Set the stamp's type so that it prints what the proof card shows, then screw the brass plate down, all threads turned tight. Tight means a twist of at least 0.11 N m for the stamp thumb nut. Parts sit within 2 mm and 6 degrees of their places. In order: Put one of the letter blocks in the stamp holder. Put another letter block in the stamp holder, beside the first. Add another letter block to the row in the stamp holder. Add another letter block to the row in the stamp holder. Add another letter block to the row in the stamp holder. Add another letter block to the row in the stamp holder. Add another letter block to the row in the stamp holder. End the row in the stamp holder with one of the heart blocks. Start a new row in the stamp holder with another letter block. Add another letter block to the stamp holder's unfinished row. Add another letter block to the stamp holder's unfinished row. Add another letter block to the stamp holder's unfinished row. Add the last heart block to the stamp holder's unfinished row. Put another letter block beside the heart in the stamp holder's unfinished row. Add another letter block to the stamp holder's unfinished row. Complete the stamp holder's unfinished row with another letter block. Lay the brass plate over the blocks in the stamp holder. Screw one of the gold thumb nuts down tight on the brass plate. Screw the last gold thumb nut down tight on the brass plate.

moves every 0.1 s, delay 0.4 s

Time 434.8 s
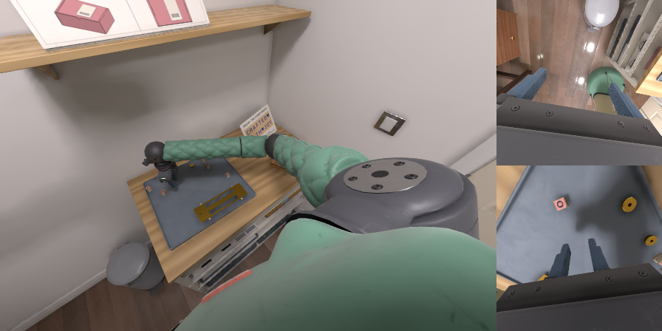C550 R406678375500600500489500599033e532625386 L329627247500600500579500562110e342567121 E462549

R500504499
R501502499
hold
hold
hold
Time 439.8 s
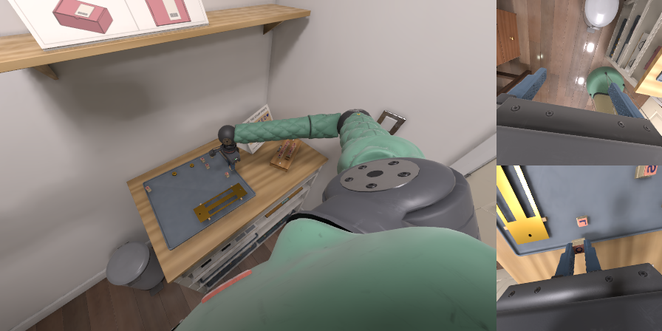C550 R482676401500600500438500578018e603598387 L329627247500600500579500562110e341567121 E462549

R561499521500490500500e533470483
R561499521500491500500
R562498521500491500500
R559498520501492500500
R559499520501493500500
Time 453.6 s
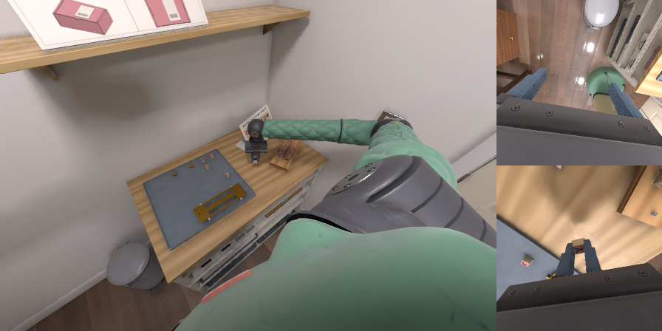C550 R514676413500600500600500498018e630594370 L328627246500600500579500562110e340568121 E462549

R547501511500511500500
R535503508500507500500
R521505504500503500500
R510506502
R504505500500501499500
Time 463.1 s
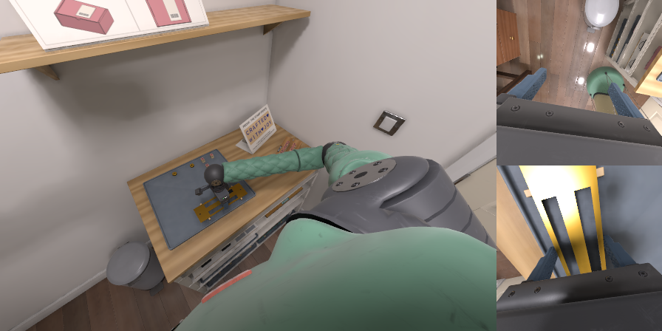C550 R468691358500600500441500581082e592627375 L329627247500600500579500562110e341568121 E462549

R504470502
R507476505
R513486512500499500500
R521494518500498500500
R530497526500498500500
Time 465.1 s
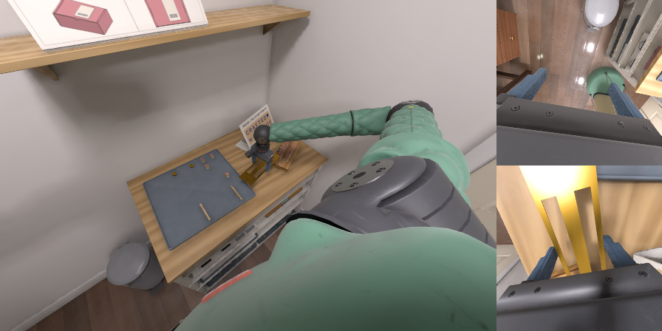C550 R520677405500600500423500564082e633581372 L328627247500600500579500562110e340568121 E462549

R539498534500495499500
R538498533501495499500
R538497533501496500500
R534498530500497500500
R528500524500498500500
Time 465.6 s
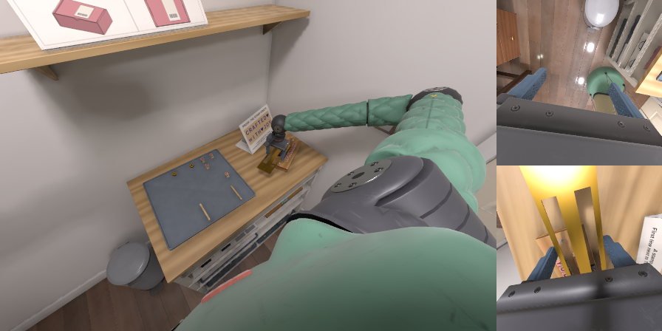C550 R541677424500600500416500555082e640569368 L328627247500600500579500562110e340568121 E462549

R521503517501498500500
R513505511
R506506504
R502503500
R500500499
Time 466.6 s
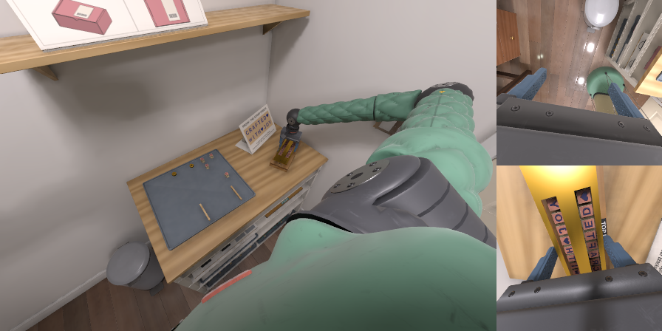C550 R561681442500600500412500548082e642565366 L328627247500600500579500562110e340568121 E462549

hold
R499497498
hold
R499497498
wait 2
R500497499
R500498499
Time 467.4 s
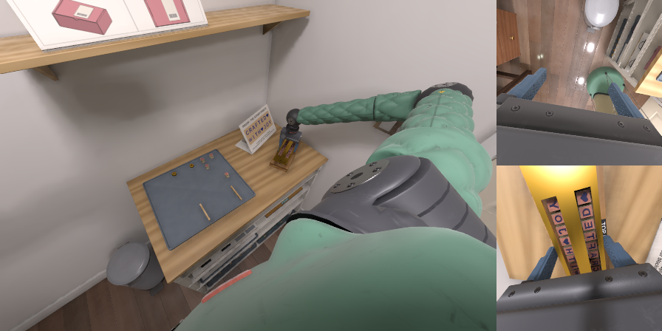C550 R561681441500600500412500548082e642565366 L328627247500600500579500562110e340568121 E462549

R500500499
R500502499
R500502499
R500502499
R500503499
R500503498
R500503498
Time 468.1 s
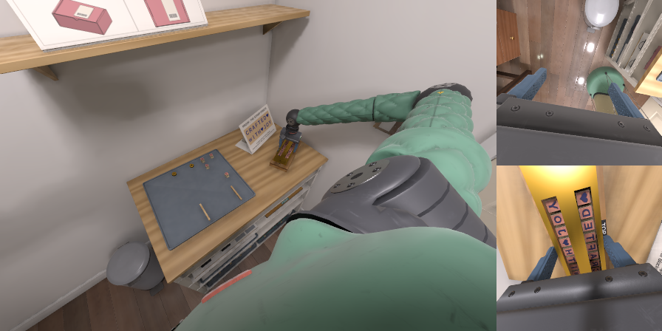C550 R561682442500600500412500548082e642566366 L328627247500600500579500562110e340568121 E462549

R500502498
R500502499
R500503499499499500500
R500502499
R500500499
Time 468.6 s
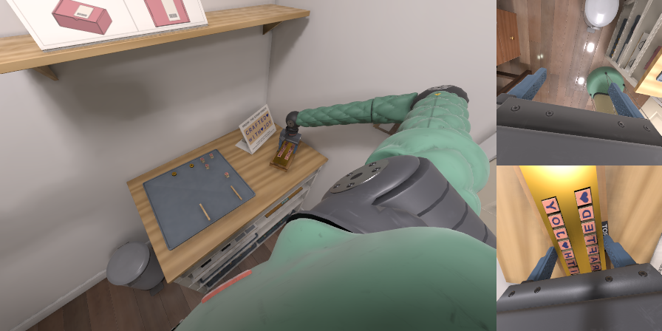C550 R561685442500600500412500548082e642567367 L328627247500600500579500562110e340568121 E462549

hold
hold
R500499499501500500510
hold
hold
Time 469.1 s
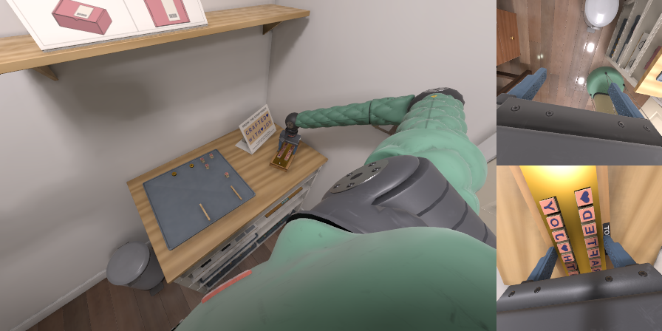C550 R561687442500600499412500548082e641569367 L328627247500600500579500562110e340568121 E462549

hold
R501498499
R501496498
R500493498
R499486499
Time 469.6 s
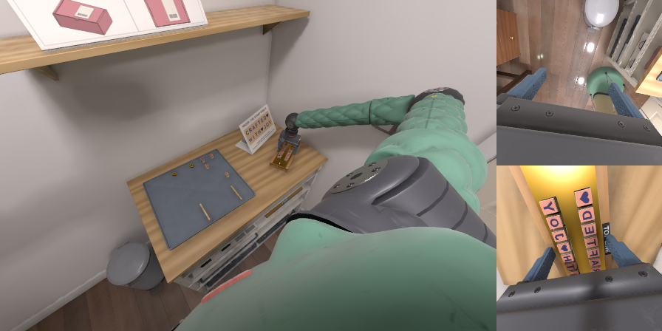C550 R560688442500600500412500548092e641569367 L328627247500600500579500562110e340568121 E462549

R498480499500500500460
R491480497500499500460
R481482496500499500460
R467489494500498500460e489513509
R455495491500496500472e482524513
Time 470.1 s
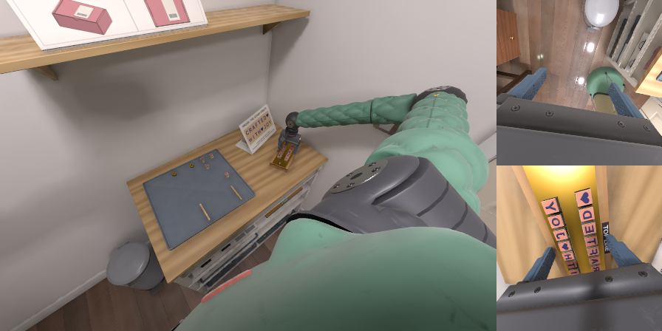C550 R560685441500600500412500548092e642567367 L328627247500600500579500562110e340568121 E462549

R446497490500495500500
R442499488500494500500
R439498488500492500500
R439498488500492500500
R440498488500492500500
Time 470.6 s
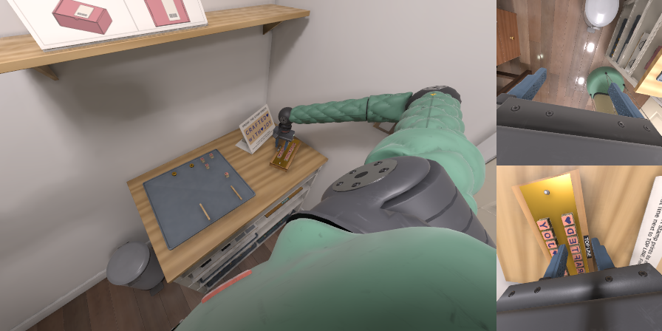C550 R547678440500600500411500545040e638570370 L328627247500600500579500562110e340568121 E462549

R439499487500491500500
R441499488500491500500
R440499489500491501500e454528517
R439499488500491501500
R441498489501491500500
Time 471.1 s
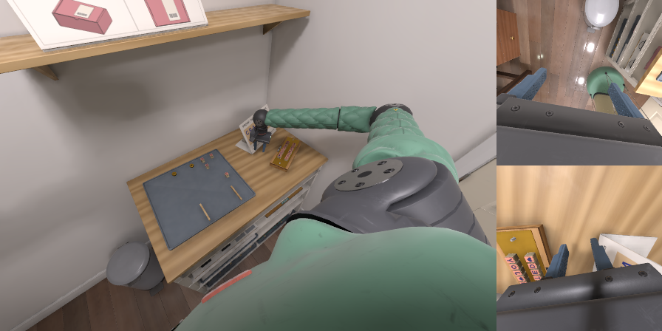C550 R514678434500600500405500532040e623589378 L328627247500600500579500562110e340568121 E462549

R439498488500491500500
R440498489500491500500
R440499488500491500500
R440499488501491501500
R440498489501492501500
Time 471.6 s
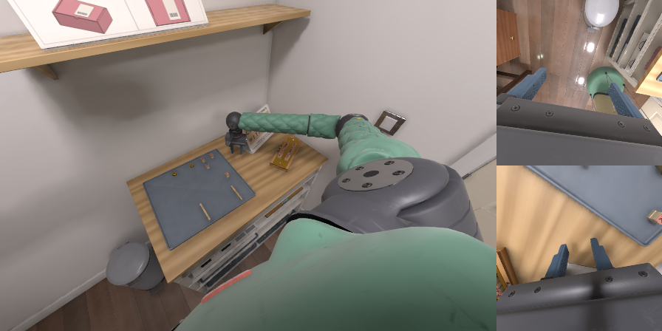C550 R481678428500600500401500515040e599603386 L329627247500600500579500562110e340567121 E462549

R442499489500493500500
R443499489500493500500
R446499490500494501500
R455501492500496501500
R467505493
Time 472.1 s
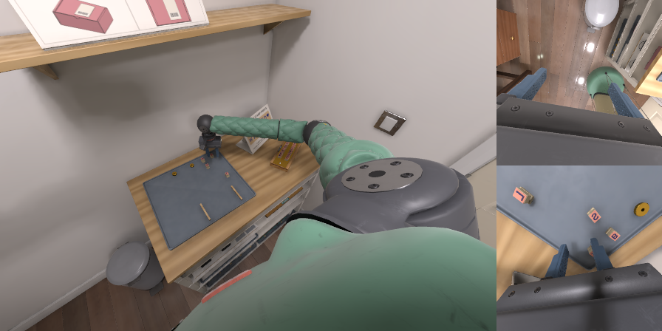C550 R448678422500600500400500499040e571613391 L329627246500600500579500562110e341567120 E462549

R480508495501499500500
R492509498
R498507500
R501504500
hold
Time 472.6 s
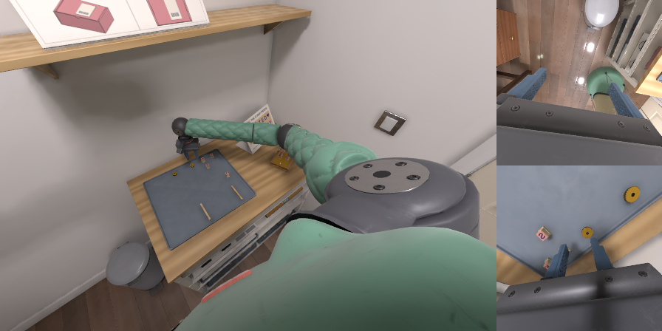C550 R422679417500600499401500490040e546617391 L329627247500600500579500562110e342567121 E462549

hold
hold
hold
hold
R502499500
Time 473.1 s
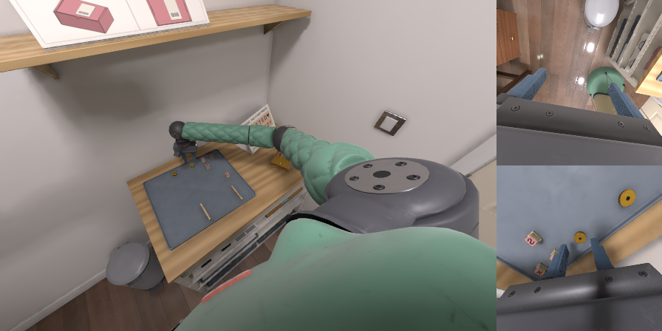C550 R419683417501600500401501489040e543618390 L329627247500600500579500562110e341567121 E462549

R503499501
hold
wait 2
R500503499
R500509499
R500515499
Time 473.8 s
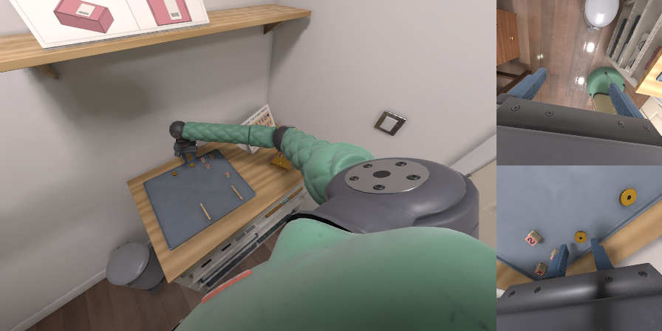C550 R420683417500600500401500489040e544618390 L329627247500600500579500562110e341567120 E462549

R500519500
R500517500
R501511499
R502505500
hold
hold
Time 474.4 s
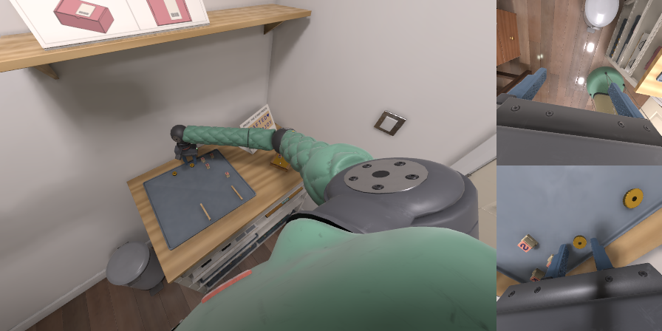C550 R419689417501600500401501489040e542621389 L329627247500600500579500562110e341567121 E462549

R501498499500500501474
hold
hold
hold
hold
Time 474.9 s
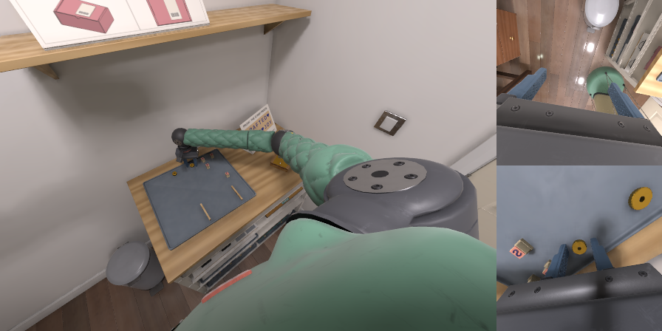C550 R419693417500600500401500489040e542622388 L329627247500600500579500562110e341567121 E462549

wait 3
R502494500
R502488500e494494503
R502475500
R504465500
R511464500500499500500
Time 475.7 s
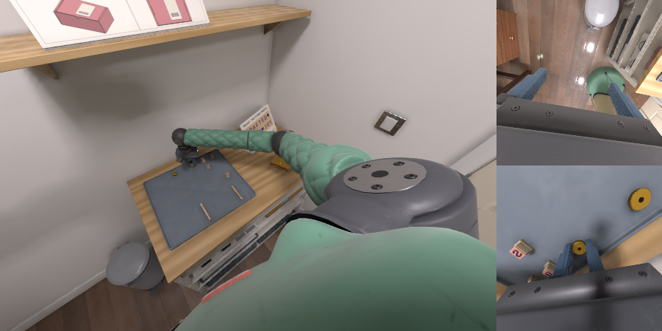C550 R419693417500600500401500489023e542622388 L329627247500600500579500562110e341567121 E462549

R521470500499498499500
R535483500499497500500
R547492500500496500500
R556498500500495500500
R560498500499494500500
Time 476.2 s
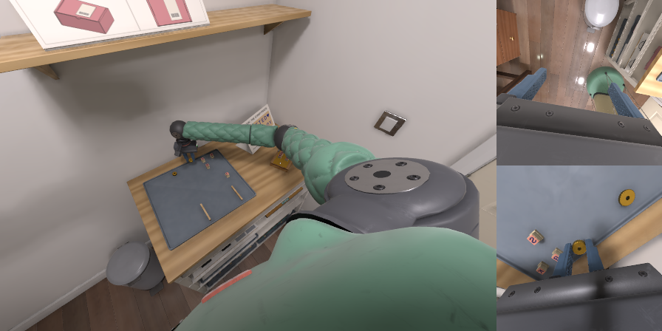C550 R421680417500600501401500489023e546617391 L330627247500600500579500562110e342567120 E462549

R562499499499493500500
R560499499500493500500
R562500500500492500500
R561499500499492500500
R561499500499492500500 L501498496
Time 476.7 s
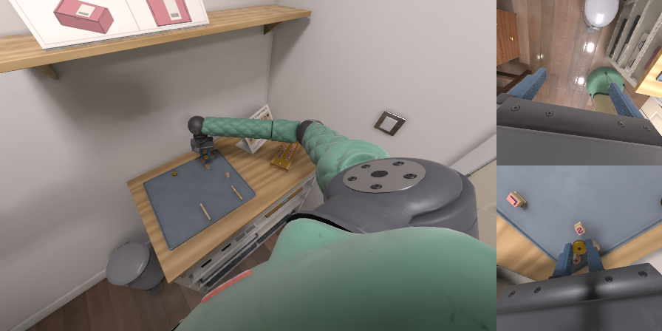C550 R446676417500600500402500480023e571612391 L329627247500600500579500562110e341567120 E462549

R563499500500492500500
R562499500500492500500
R563499500500492499500
R562499500500492500500
R561499500499492500500
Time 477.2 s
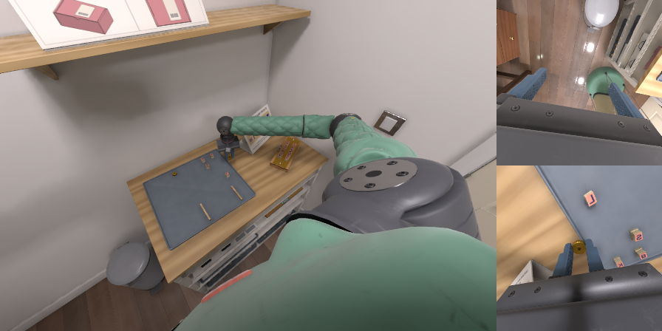C550 R479676416500600500406500466023e601601386 L329627247500600500579500562110e341567120 E462549

R563499500499492500500
R560499499500493500500
R559499499500494500500
R555498500500495500500
R545498500500497500500
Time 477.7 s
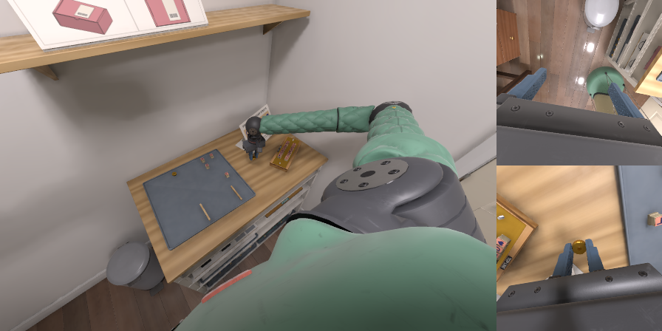C550 R512676417500600500412500452023e626583377 L328627247500600500579500562110e340568121 E462549

R535499499500498500500
R520499499500498499500
R509499499
hold
R501498499
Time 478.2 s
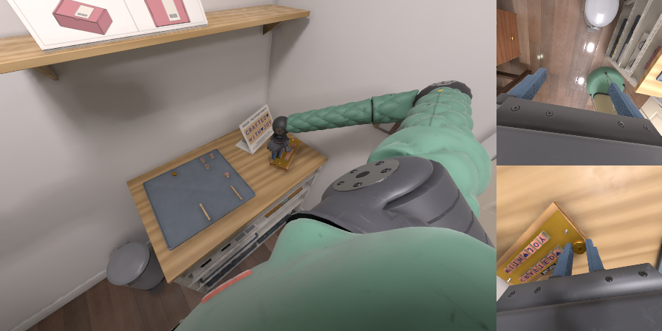C550 R541676417500600500418500443023e642563367 L328627247500600500579500562110e340568121 E462549

hold
hold
hold
hold
R499499499
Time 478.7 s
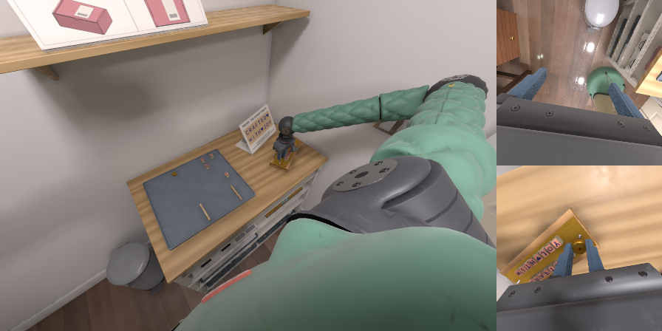C550 R547676416501600500419500442023e645559365 L328627247500600500579500562110e340568121 E462549

R499499498
hold
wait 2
R500502499
R500507499
R501511499
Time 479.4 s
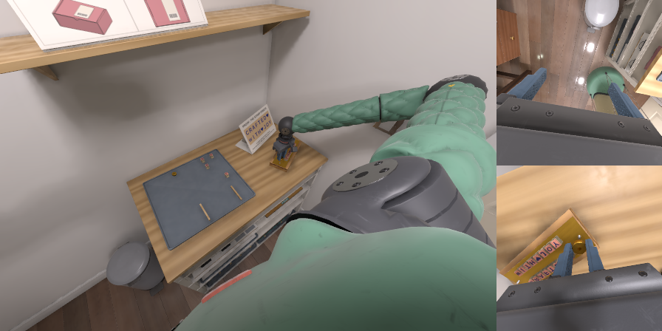C550 R547676416500600500419500442023e645559365 L328627247500600500579500562110e340568121 E462549

R501511500
R501509500
R500508499
R500505499
R500503499
R501502499
